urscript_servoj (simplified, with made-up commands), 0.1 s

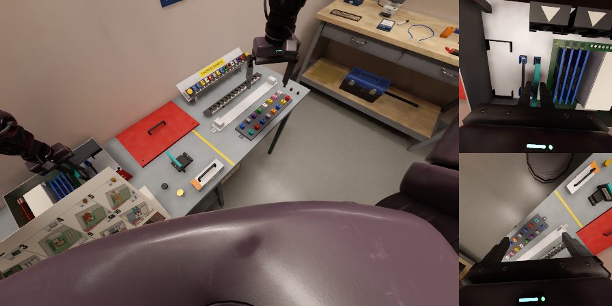R joints 135 27 -132 89 -74 39 142, 536 -201 340, 0 0 -100, 0 100 0, 110. L joints 91 65 -118 59 -66 14 128, 475 569 73, 0 0 -100, -65 76 0, 17. Torso joints 813. Base. Camera 122 -9 666, 48 -8 -87, -17 -99 0
right: servoj([2.3556, 0.4777, -2.3002, 1.5473, -1.2877, 0.6835, 2.4823])
right: rq_move(0)
left: servoj([1.5806, 1.1302, -2.0637, 1.0298, -1.1459, 0.2433, 2.2314])
left: rq_move(215)
set_torso([0.813])
set_base([0.000, 0.000, 0.0000])

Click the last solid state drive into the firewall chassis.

right: servoj([2.3565, 0.4791, -2.3000, 1.5493, -1.2878, 0.6829, 2.4826])
left: servoj([1.6440, 1.1641, -2.0478, 1.0740, -1.2141, 0.2151, 2.2138])
set_base([0.000, 0.000, 0.0005])
